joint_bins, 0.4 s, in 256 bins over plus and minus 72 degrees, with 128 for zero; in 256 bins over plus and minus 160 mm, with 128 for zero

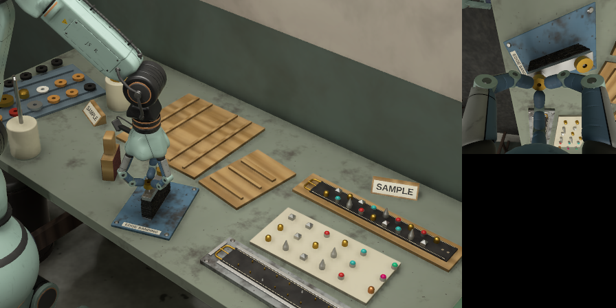R joints 56 1 125 13 48 -34, 191 -288 98, -1 1 -100, 86 -51 -1, 18, tips 0 -17 132, 15 9 132, -14 9 132. Torso joints 147. Base. Camera -756 -1235 1133, 65 49 -58, 62 -78 2

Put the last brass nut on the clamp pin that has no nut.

128 129 129 128 126 128 5 128 128 128 128 128 128 128 128 128 128 128 128 128
